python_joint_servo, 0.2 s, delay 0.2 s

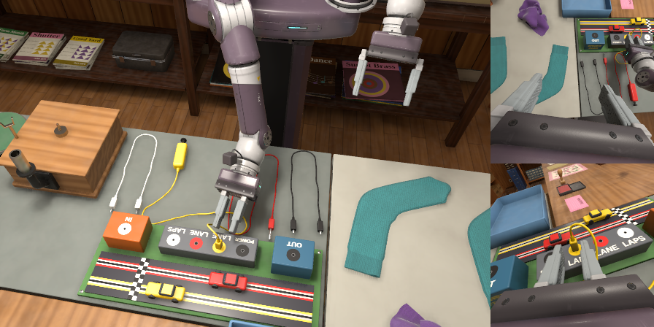R joints -31 64 73 19 -128 52 -18, 578 -36 85, 91 -17 -38, -20 -98 -3, 29. L joints 33 -7 39 138 127 31 8, 347 265 311, 61 -10 -79, -22 -97 -5, 94. Torso joints 831. Base. Camera 1037 83 891, -62 -10 -78, -15 99 0
right.servo_j([-0.546, 1.117, 1.274, 0.336, -2.228, 0.901, -0.313])
right.gripper.move(0.029)
left.servo_j([0.580, -0.118, 0.679, 2.404, 2.218, 0.549, 0.147])
left.gripper.move(0.094)
torso.move(0.831)
base.move(0.000, 0.000, 0.000)

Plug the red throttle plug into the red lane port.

right.servo_j([-0.629, 0.727, 1.472, 0.475, -1.928, 0.769, -0.028])
right.gripper.move(0.032)
left.servo_j([0.537, -0.064, 0.523, 2.308, 2.231, 0.111, 0.225])
